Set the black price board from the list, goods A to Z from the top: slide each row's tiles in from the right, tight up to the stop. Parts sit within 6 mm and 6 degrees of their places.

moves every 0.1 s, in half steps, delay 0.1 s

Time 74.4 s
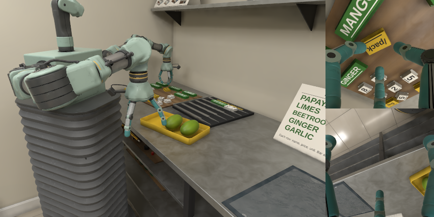C521 R478584435500600500541500591142t500418647i571541647m429541647e433537382 L502612682500600500532500405052t500534647i529483647m471483647e451536635

L504540495501502502500
L505558494
L504556495
L501542497
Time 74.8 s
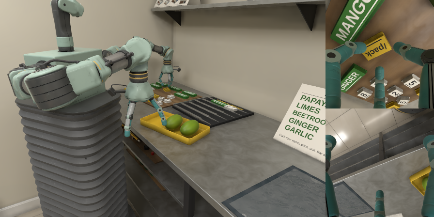C521 R478584435500600500541500591142t500418647i571541647m429541647e433537382 L503619681499600500531500405052t500534647i529483647m471483647e454541635

L496528498
L496512498
hold
hold
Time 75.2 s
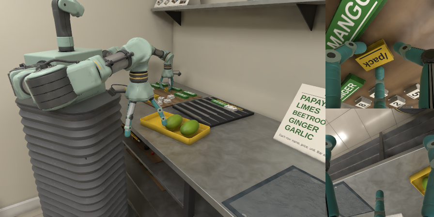C521 R478584435500600500541500591142t500418647i571541647m429541647e433537382 L503625681499600500531500405052t500534647i529483647m471483647e454543635

hold
Lt500495500i496503500m504503500
Lt500491500i494504500m507504500
Lt500496499i495503498m506503498
Lt500497500i497502500m503502500
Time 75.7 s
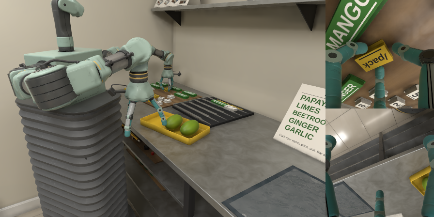C521 R478584435500600500541500591142t500418647i571541647m429541647e433537382 L503625681499600500531500405044t500530647i526485647m474485647e454543635

Li498501499m502501499
Lt500495499i493503498m506503498
Lt500492497i489506496m511506496
Lt500492497i488506496m512506496
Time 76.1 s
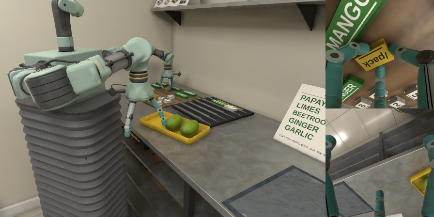C521 R478584435500600500541500591142t500418647i571541647m429541647e433537382 L503625681499600500531500405038t500526646i524487646m476487646e454543635

L496494498m512506496
L496482498
L498466497502496499500
L503452493502476499500
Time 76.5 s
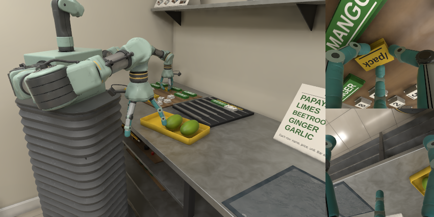C521 R478584435500600500541500591142t500418647i571541647m429541647e433537382 L503624681499600500531500405036t500525646i524487646m477487646e454542635

L508448487502448499500
L515454483499416498500
L517466479499394498500
L519476478499382498500
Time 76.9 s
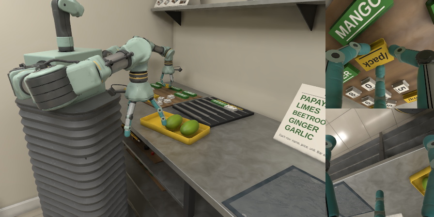C521 R478584435500600500541500591142t500418647i571541647m429541647e433537382 L506616679500600500561500421036t500525646i524488646m477487646e453538635

L520478476500378500500e507502495
L524478474500378500500e508504494
L526480470502378499500
L529482468502378499500
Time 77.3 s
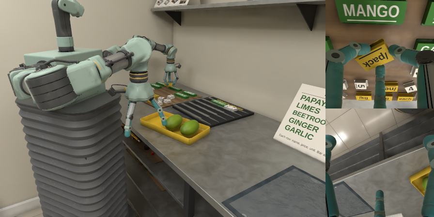C521 R478584435500600500541500591142t500418647i571541647m429541647e433537382 L510612675500600500598501482036t500525646i524488646m477487646e454537634

L531482467499376498500
L532484466499376498500
L533484463499376498500
L535486462500378500500
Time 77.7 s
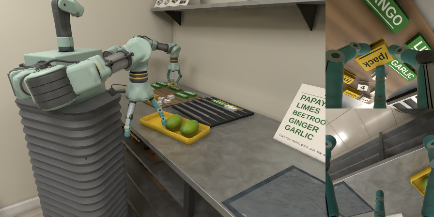C521 R478584435500600500541500591142t500418647i571541647m429541647e433537382 L515610670500600500589500545036t500525646i524488646m477487646e456537633

L536486461500380500500
L530488465500398500500e520522494
L522490473500420500500i488504496m512504496e515522494
L510492483499454498500e509518499
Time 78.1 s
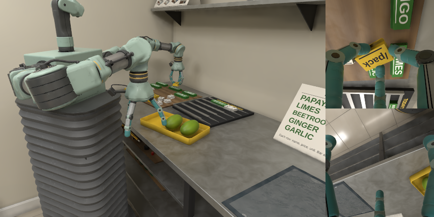C521 R478584435500600500541500591142t500418647i571541647m429541647e433537382 L522608664499600500538500593036t500525646i524488646m477487646e460539632

L502496492
hold
hold
L493496497500500500500
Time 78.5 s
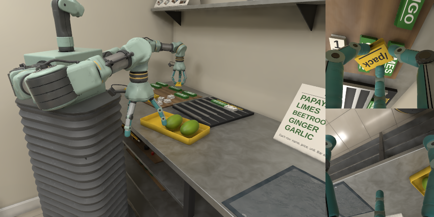C521 R478584435500600500541500591142t500418647i571541647m429541647e433537382 L524608662499600499518501598036t500525646i524487646m477487646e461541632

hold
B505498496
B514495489
B525491479
L503496490503500500500 B534487471
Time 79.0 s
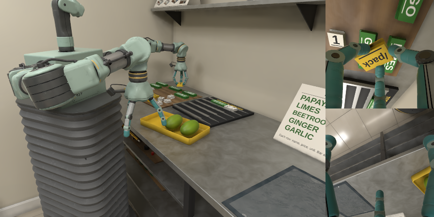C521 R479584430500600500543500590142t500418647i571541647m429541647e434537377 L531608656500600499520501598036t500525646i524487646m477487646e468540626

B543484464
L500496493 B550481459
B555479455
B557477452
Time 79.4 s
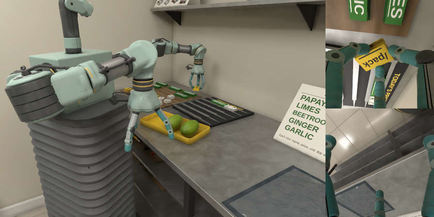C521 R484584409500600500552500586142t500418647i571541647m429541647e433537364 L557608629499600500530500596036t500525646i524487646m477487646e487540610

B558477451
B557478452
B554480456
B548482460
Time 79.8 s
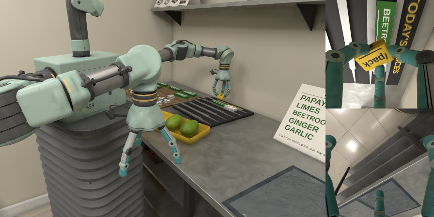C521 R488584376500600500564500577142t500418647i571541647m429541647e430537337 L592607583499600500543500590036t500525646i524487646m477487646e522540571

B541484466
B532488473
B522492481
B511496490
